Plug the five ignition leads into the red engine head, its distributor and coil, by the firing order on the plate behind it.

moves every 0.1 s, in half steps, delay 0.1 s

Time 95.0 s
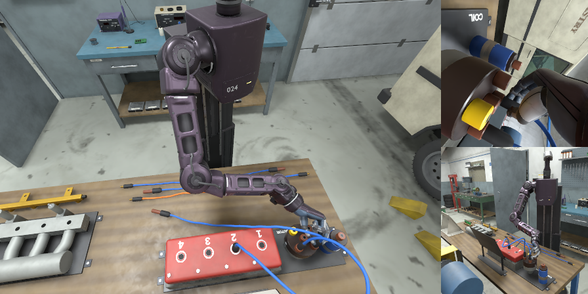C551 R573663290509539408599502511010t507527603i519549606m505550605r492536547l481535542e482625325

hold
hold
R487518486
R493508490
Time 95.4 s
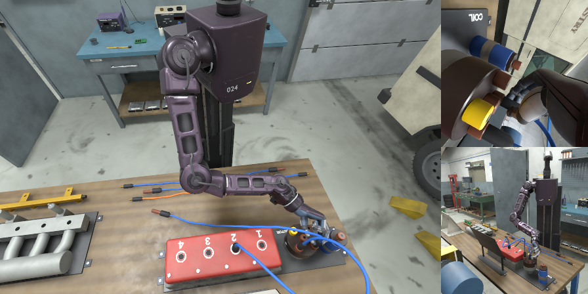C551 R573663290509539408599502511010t507527603i519549606m505550605r492536547l481535542e482625325

R500500496502502505500
R504494498
R502494499
R502494499
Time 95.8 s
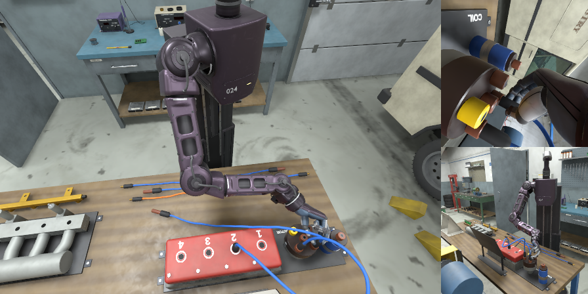C551 R573663290508540409599504510011t509526604i520549606m505549605r492536547l481535542e482625325

hold
hold
hold
Rt504529487i497485493m499487493
R502498499t499500500i500499500m500499500
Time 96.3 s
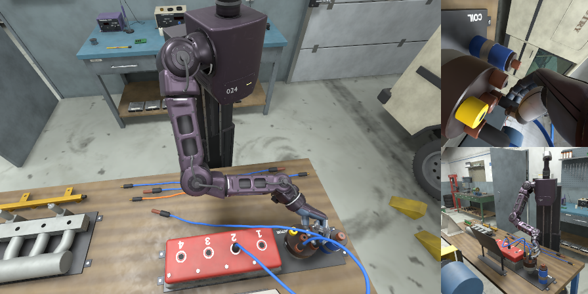C551 R573663290507540409599505510011t510526604i520549606m505549605r492536547l481535542e482624325

Rt500498500i500502500m500502500
Rt500497500i500504500m500504500
Rt501493499i500510499m500511500r500500501l500500501
Rt501492499i499512499r500497503l501498504
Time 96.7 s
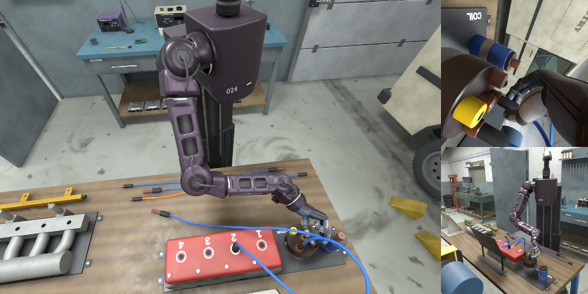C551 R573662290507540409599505510018t511522604i521552606m505552605r492536547l481535542e483624325

Rt502495500i499507500m500506500r500498505l500499503
Rt501500500r500499503l501499505
Rt501502501r500500502
Rr500500502l501499503
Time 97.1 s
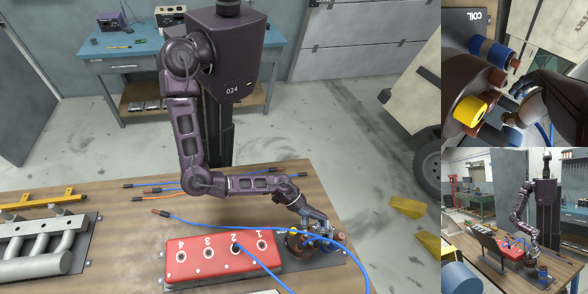C551 R573662290507540409599505510032t512516604i520561605m506560605r492534551l482534546e483624325

Rl500499502
Rr500500502l500500501
Rr500500502l500500501
R499500507t500498500i500501500m500502500
R491498528
R479494551t500499500r500500501e477508508
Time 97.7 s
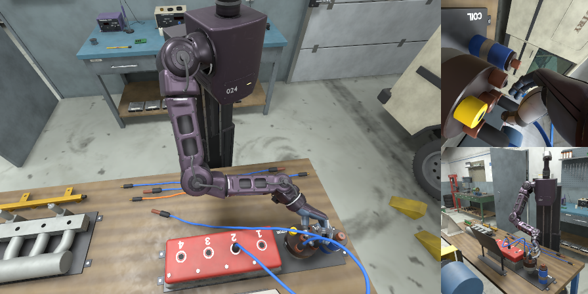C551 R573662290507540409599505510030t512518605i520561606m506560605r492534554l482533550e483624325

R461492559501490508500
R445492553505480515500
R437492539505474522500
R438494528507472525500
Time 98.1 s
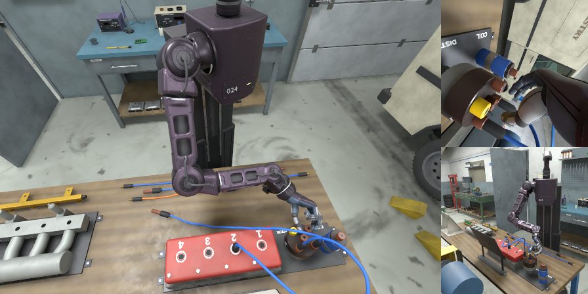C551 R566661301511542410598510516033t512517605i520562606m506562605r492533555l482533550e474624324

R439494521508472527500
R438496517510472528500
R433496517510472528500
R432496515511474530500
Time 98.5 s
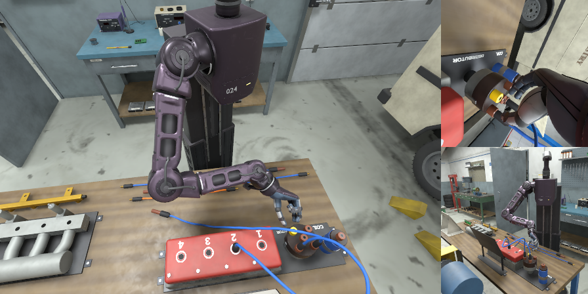C551 R553660306520549415590525536033t512517605i520562606m506562605r492533555l482533550e462617316

R430496514511476530500e456436461
R431496511512478532500
R430498510514480531500
R428500510515480533500
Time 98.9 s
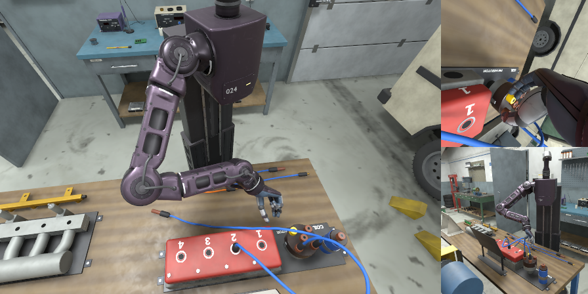C551 R539660309523560423575539553033t512517605i520562606m506562605r492533555l482533550e453604309

R423502510517482532500
R422502511517484534500
R422502511519486533500
R421504509519488533500
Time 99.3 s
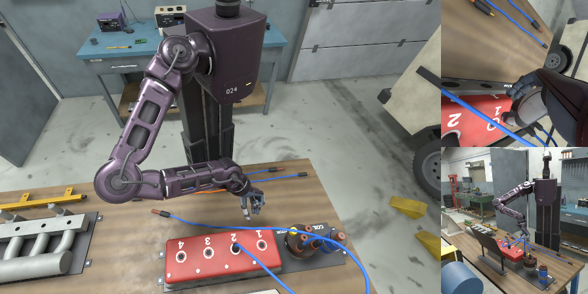C551 R523660311517572433558547566033t512517605i520562606m506562605r492533555l482533550e445593306

R419506510521490532500
R417508511524492533500
R418510513527494532500
R415514512528496529500
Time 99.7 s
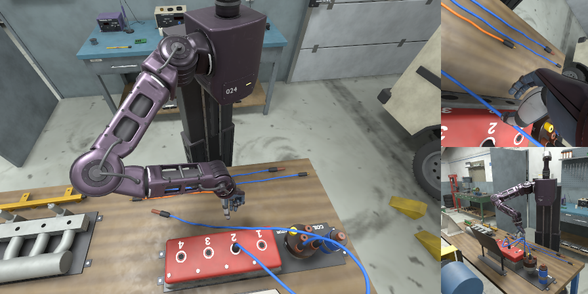C551 R506662313505584445542548577033t512517605i520562606m506562605r492533555l482533550e439585305

R415516512528496527500
R415518512529498526500
R416520513533500525500
R416522513535502524500
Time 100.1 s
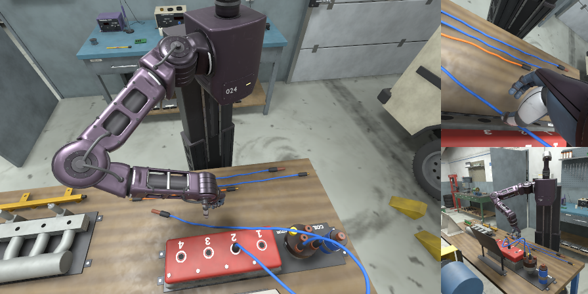C551 R490665316491592461531540586033t512517605i520562606m506562605r492533555l482533550e433581308

R417524515535504519500
R417528515534504518500
R415536516535504515500
R416542518536504512500e502514504
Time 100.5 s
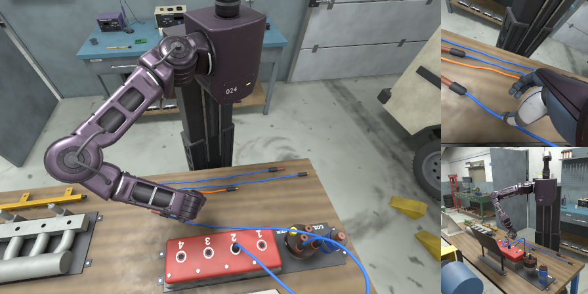C551 R470671320475596487528520594033t512517605i520562606m506562605r492533555l482533550e429580310

R422548517526504508500
R431550518513502505500
R448548517
R467540510
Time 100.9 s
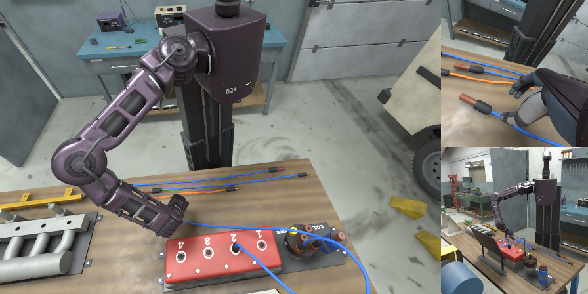C551 R453680324469595506530504595033t512517605i520562606m506562605r492533555l482533550e429584312

R486522504
R496508502
hold
hold
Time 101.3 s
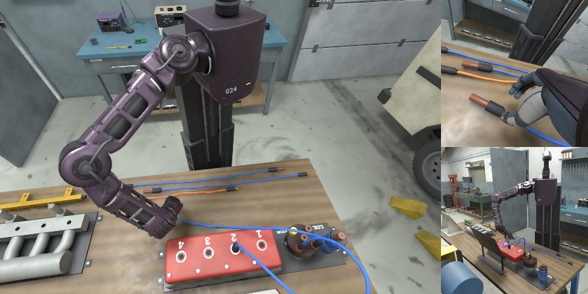C551 R449686325469595506530504595033t512517605i520562606m506562605r492533555l482533550e429587312

R497516503
R494536505501500502500
R489546505
R488546503t500506500i500494500m500495500
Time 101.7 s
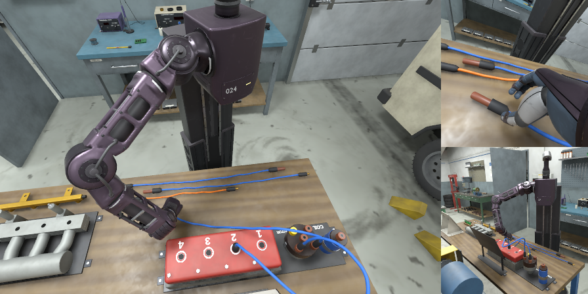C551 R448689325469595506530504595033t512517605i520562606m506562605r492533555l482533550e431589312

R489540505
R491532504t500506500i500494500
R496516502t500505500i500494500m500495500
Rt500499500i500494500
